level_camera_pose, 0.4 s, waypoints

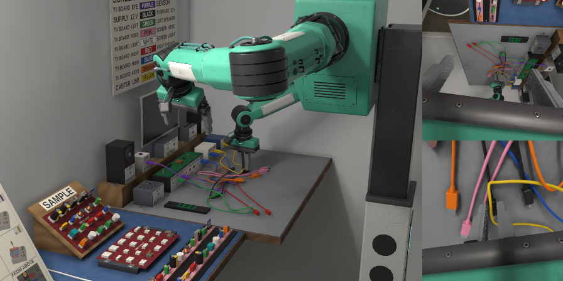R 139 774 2234, 8 99 12, -85 1 52, 14. L -55 414 1523, 15 86 49, -89 -10 45, 110. Base. Camera 803, 0 29 96, 100 -1 0
R535693809508599512415501552014 L486603631515586549411490545110 B500500500

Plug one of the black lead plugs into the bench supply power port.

R535692809508599512415501552000
